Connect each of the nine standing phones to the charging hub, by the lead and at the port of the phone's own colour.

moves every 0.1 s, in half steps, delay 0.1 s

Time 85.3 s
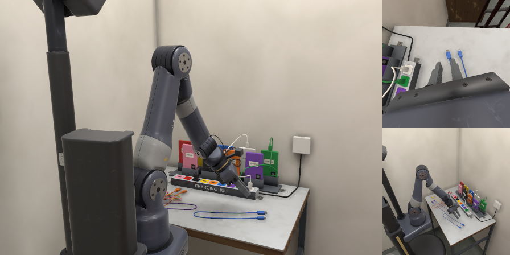C513 R550633541567574499498501400023e488515513

R504514498
R502504499
hold
R500500500
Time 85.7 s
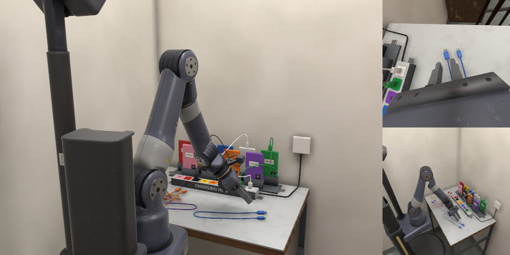C513 R551636541567574499498501400023e490516515

hold
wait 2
R511512499
R523526497
R532536497500502500500
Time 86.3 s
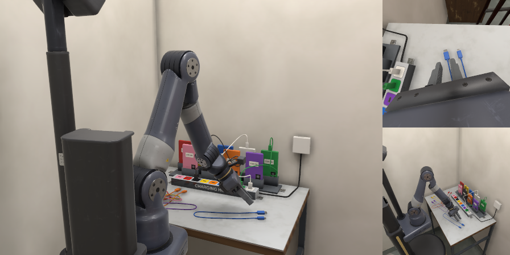C513 R553639541567574499498500400023e493518517

R535540498
R531534499
R524524499
R512514498
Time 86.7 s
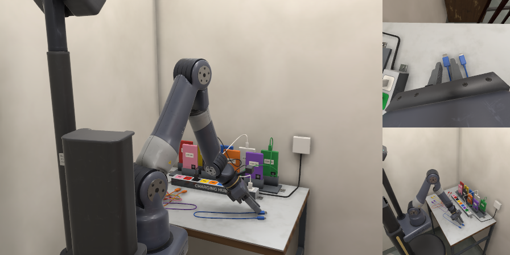C513 R560647541567574498497500400023e501524522

R505508497
hold
R502500499
R502500499500500500477
hold
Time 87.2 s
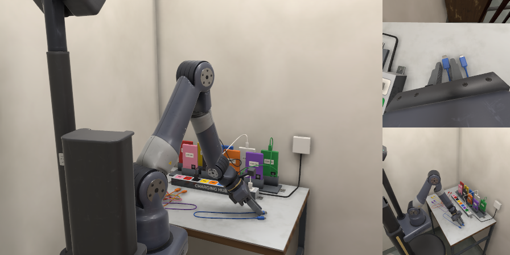C513 R560648541567574498497501400023e502525522

hold
hold
R500500500
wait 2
R500478500503500496500
